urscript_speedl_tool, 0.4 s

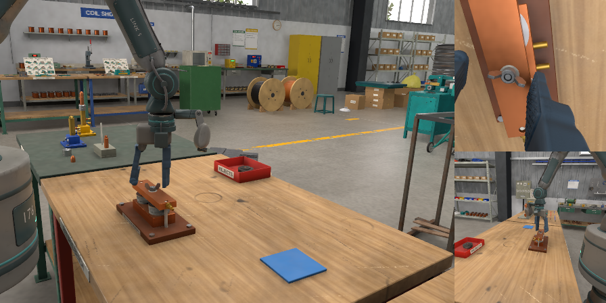R -157 324 936, -1 100 -1, 99 1 13, 60. Base. Camera 432, 1 25 97, 100 -2 0

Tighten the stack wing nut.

speedl(in_tool([-0.005, -0.020, -0.151, -0.01, 0.00, 0.02]), a=5)
rq_move(0)
set_base([0.000, 0.000, 0.000])
